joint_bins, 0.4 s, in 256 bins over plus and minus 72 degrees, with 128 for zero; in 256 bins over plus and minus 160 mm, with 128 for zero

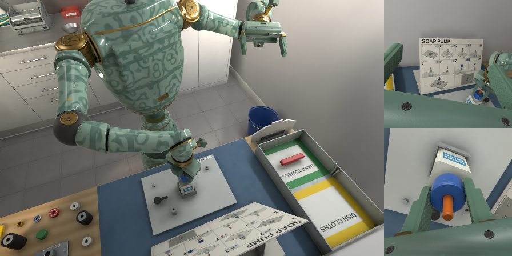R joints 85 30 -99 84 111 -91 159, 504 -158 987, 0 0 -100, 97 23 0, 39. L joints 42 57 -14 127 -117 54 -7, 486 196 1335, 70 -70 -15, -70 -71 4, 110. Torso joints 433. Base. Camera 796 -340 1670, -51 39 -77, 64 77 -3

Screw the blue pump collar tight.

128 128 128 127 129 127 128 125 128 128 128 128 128 128 128 255 128 128 128 128
